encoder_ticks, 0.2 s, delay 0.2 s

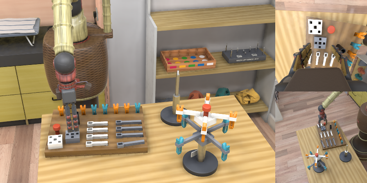R joints -4 37 22 73 0 48 82, 719 46 119, -1 0 -100, -98 -20 1, 78. Torso joints 276. Camera 1973 252 1059, -84 5 -54, 6 100 0
2005,2472,2293,2878,2048,2597,2986,78,276

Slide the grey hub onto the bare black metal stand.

2008,2496,2301,2866,2048,2570,3061,78,276
